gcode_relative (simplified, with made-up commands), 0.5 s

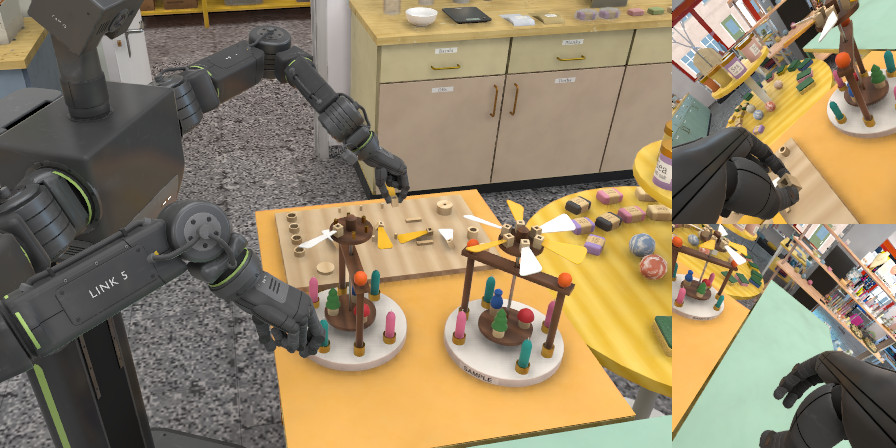R 454 -250 334, 0 0 -100, 99 17 0, 30, tips 12 18 104, 20 61 105, 6 60 105, -8 34 55, -18 33 50. L 478 326 211, 4 -5 -100, -94 -35 -2, 0, tips 13 -37 104, 13 -58 105, 5 -38 53, -9 -36 47, -18 -35 42. Base. Camera 668 -802 909, -22 80 -56, 97 26 -1

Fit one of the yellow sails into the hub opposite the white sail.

T1 G91 G1 X0.1 Y-0.3 Z-0.1 A0.0 B0.0 C0.0 S30.0
T2 G91 G1 X-11.0 Y-88.7 Z57.1 A0.1 B-0.5 C-31.1 S0.3
